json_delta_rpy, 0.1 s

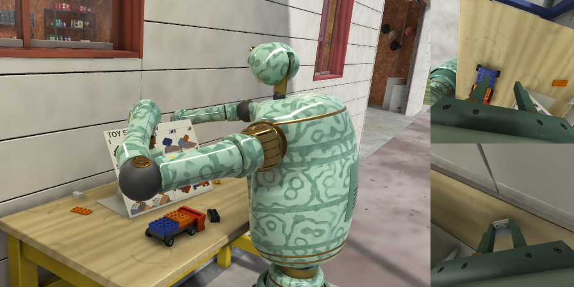R 684 -322 49, 31 14 -94, 43 -90 1, 31. L 429 259 165, 1 0 -100, 99 -16 1, 52. Base. Camera -150 1200 590, 35 -90 -25, -92 -38 8

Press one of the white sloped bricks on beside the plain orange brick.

{"right": {"grip": 0.17}, "base": {"forward": -0.2, "left": 16.4, "turn_left": -2.7}}
